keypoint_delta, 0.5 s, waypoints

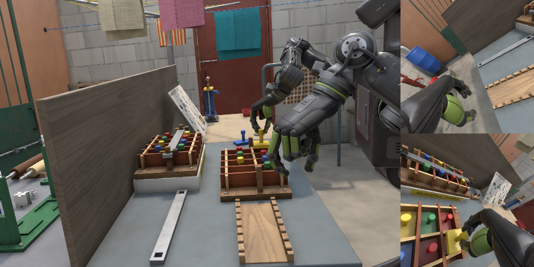R 198 287 1159, -5 100 6, -71 -7 70, 15, tips 15 30 125, 24 61 125, 6 59 126, -10 43 56, -22 42 51. L 160 222 579, 0 100 1, 99 0 10, 33, tips 15 -23 125, 23 -71 126, 7 -71 125, -10 -40 66, -22 -39 59. Base. Camera 436, -2 24 97, 100 9 0

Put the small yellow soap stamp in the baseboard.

R500512498488499514508500493t499508498i500497499m499494497r500500500l501499501 L500500499504501501496501500t500500500i500500500m499500500r500500500l501499499 B500500500
